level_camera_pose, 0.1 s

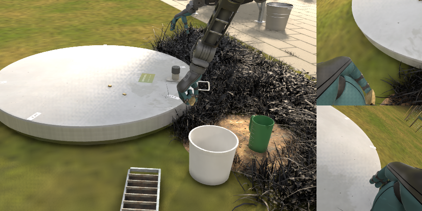R 147 475 1928, 0 100 0, -82 0 58, 96, tips 15 -12 123, 21 106 124, 4 106 125, -13 107 122. L 153 579 1158, 33 94 7, 92 -34 21, 11, tips 16 -27 124, 15 -62 125, 6 -44 66, -11 -42 59. Base. Camera 801, 1 46 89, 100 -3 0
R537619732500600500418500558096t500500500i500500500m500500500r500500500 L538645539533594507592466521011t500500500i500500500m500500500r500500500 B500500500

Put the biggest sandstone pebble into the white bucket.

R536619731500600500418500558096 L537644538533594507592466521000t501495499i501506499 B516521550
